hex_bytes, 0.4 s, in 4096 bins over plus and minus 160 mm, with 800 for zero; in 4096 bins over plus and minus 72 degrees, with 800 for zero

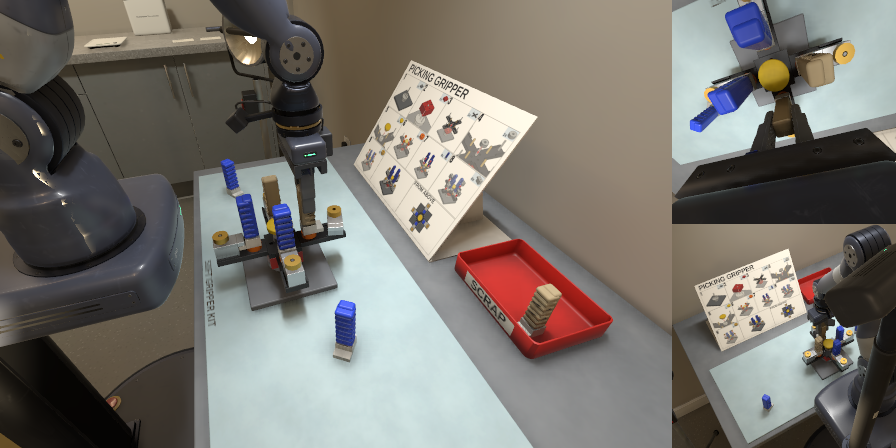R -57 309 474, 0 100 1, -32 -1 95, 24. Base. Camera 466, -2 61 80, 100 3 0

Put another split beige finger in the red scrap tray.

8007FD6F9800800800FF0800800800
